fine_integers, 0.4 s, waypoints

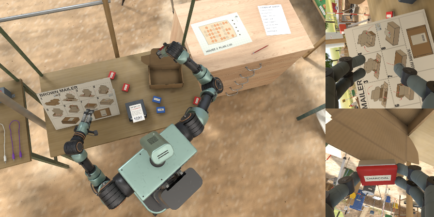R 528 -482 314, 51 -23 -83, 6 97 -23, 52, tips 0 -38 145, 12 31 147, -12 31 147. L 501 94 251, 54 -69 -49, -25 43 -87, 44, tips 0 31 145, 12 -30 147, -12 -30 146. Base. Camera -23 119 1601, 20 -25 -95, -66 -75 6
52780,-48154,31412,-48,25856,-3275,5219,0,-3815,14527,1151,3112,14653,-1152,3115,14687,50059,9419,25121,-7220,23343,-13311,4354,0,3068,14499,1152,-3015,14655,-1152,-2979,14633,0,0,0

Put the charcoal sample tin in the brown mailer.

49620,-43868,23266,4441,26477,-2412,3709,0,-2829,14358,1151,2455,14542,-1152,2209,14558,50195,9409,25071,-7225,23344,-13302,4354,0,3078,14495,1152,-3025,14649,-1151,-2988,14626,-1,-4,0
